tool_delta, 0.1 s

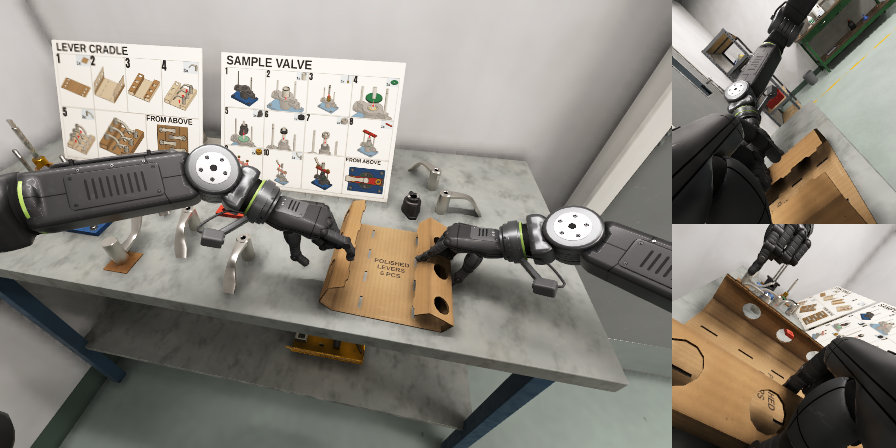R 178 433 344, -39 92 9, -83 -40 39, 37, tips 20 5 106, 11 71 108, 5 38 53, -8 36 47, -18 35 43. L -14 366 305, 37 93 -7, -91 37 18, 43, tips 12 -2 99, 12 -77 100, 5 -36 62, -8 -33 56, -18 -33 50. Base. Camera 1348, 0 69 72, 100 0 0

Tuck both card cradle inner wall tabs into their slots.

R499496498500500500501t499499500i500504499m500500500r500500500l500500500 L500500500500500500499t499499500i500500499m500500500r500500500l500500500 B500500500
